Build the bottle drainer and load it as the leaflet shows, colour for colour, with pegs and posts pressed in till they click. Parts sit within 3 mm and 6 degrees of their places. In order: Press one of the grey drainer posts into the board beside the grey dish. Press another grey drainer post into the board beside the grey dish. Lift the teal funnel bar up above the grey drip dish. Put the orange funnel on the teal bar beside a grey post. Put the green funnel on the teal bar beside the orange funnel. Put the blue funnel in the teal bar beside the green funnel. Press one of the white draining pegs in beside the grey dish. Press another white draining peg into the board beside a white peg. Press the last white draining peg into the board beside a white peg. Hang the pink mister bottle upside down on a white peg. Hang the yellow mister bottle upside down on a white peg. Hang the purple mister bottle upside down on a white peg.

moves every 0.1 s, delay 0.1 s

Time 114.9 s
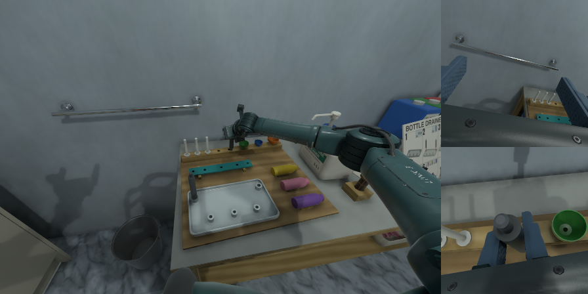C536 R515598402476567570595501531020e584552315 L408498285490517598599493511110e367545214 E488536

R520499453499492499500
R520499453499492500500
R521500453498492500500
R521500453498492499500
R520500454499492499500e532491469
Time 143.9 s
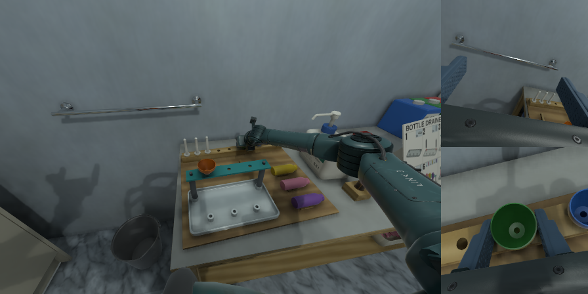C536 R531616411488570570599501515048e580556316 L408498285490517598599493511110e367544214 E488536

hold
R500500500500500500496
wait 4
R500492501
R500483500
R499476494
R496474487e513483497
R491475474500498500500
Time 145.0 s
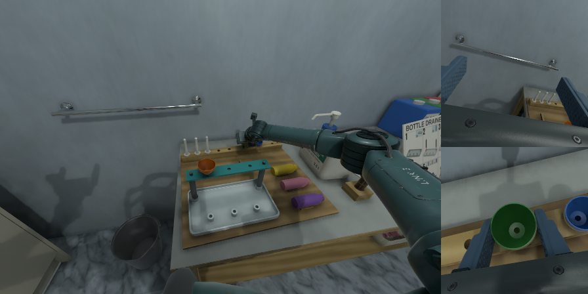C536 R531610410488570570599501516048e582553315 L408498285490517598599493511110e367544214 E488536

R487478461500496500500
R485479455500495500500
R484478454500495500500
R483478453500495500500
R483479453500495500500e513488493
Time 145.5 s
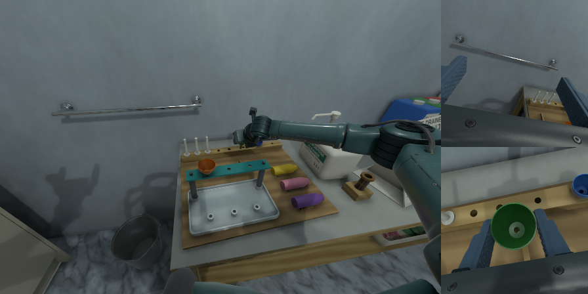C536 R524596390483570570597501522048e594546311 L408498285490517598599493511110e367545214 E488536

R484478452500495499500
R484478452499495499500
R483478452499495500500
R483479453500495500500
R484486455500496500500e499492501
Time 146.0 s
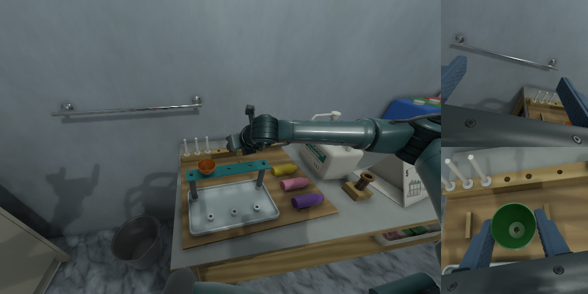C536 R515584364477570568595500532048e599540308 L408498285490517598599493511110e367545214 E488536

R486493460500497500500e495491503
R490499471e493498504
R494503484e496500503
R497504493e497501502
R498502497
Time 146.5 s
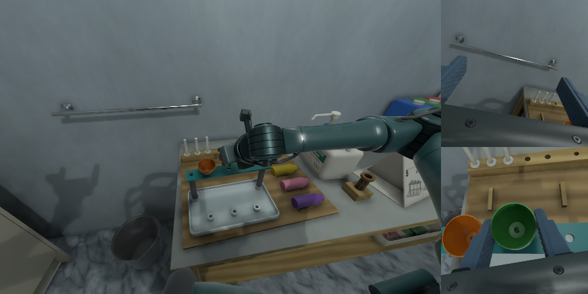C536 R508580346474569567593500536048e597538309 L408498285490517598599493511110e367544214 E488536

hold
hold
hold
R501501500499500500500
R501502500498500501500
R501503500498500501500
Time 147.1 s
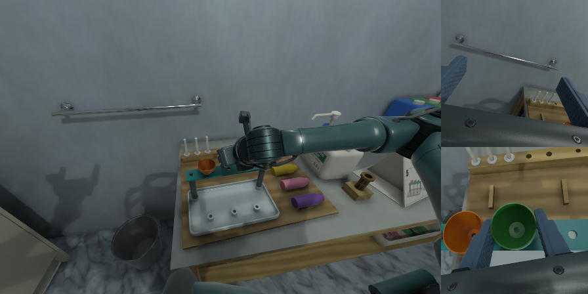C536 R508581345474570567593500536048e597538309 L408498285490517598599493511110e367544214 E488536

R501504500
R500505500
R500505500
R500505500
R500506500
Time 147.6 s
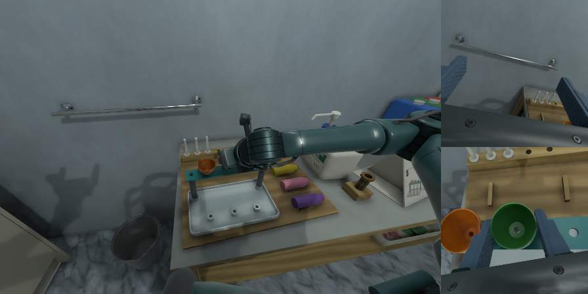C536 R508583345474571566593501536048e597539309 L408498285490517598599493511110e367544214 E488536

R500506500
R500505500
R500505500
R500505500
R500505500
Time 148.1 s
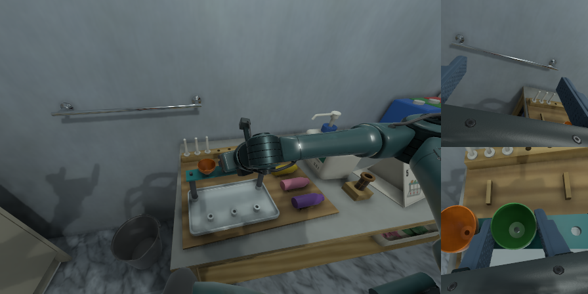C536 R508586345474571565593501536048e597541309 L408498285490517598599493511110e367544214 E488536

R500505500
R500505500
R500506500
R500505500
hold
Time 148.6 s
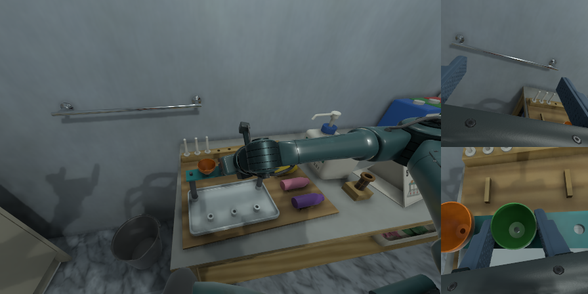C536 R508589345474571565593501536048e597543309 L408498285490517598599493511110e367544214 E488536

R500500500
hold
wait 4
R500500500500500500511
hold
hold
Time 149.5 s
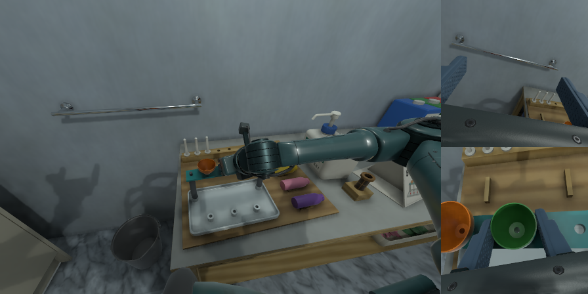C536 R508589345474571565593501536054e597543309 L408498285490517598599493511110e367544214 E488536

hold
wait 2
R501494498
R503487497
R509483507500501500500
R516484520500503500500
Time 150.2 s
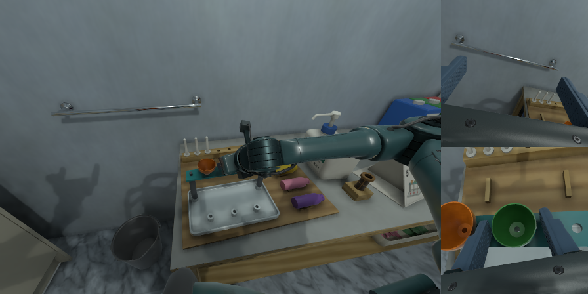C536 R509587344474571565593501536059e598542309 L408498285490517598599493511110e367544214 E488536

R522493532500504500497
R527501541500505500500
R533509547501507498500
R532514546501507498500e505502496
R531519545500507498500
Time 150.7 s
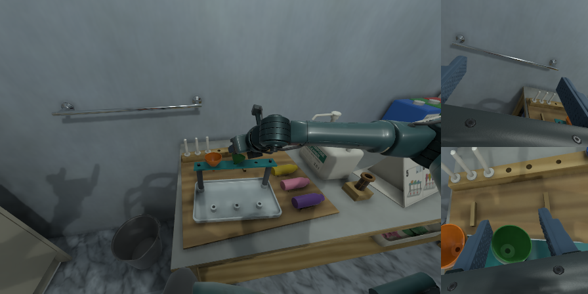C536 R519583361477570567595503530057e604541304 L408498285490517598599493511110e367544214 E488536

R526516543501505499500
R525517541501505499500
R525517541501505499500
R525517541501505500500
R525517542501505500500
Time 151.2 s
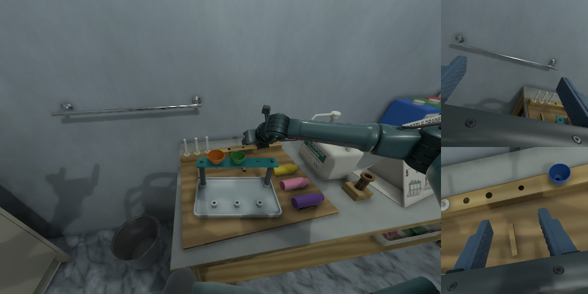C536 R535592385486570570598501519056e603544305 L408498285490517598599493511110e367545214 E488536

R525516542501505499500e486504510
R523516540500505499500
R520517537501504500500
R516518530501503500500
R509515519500502500500
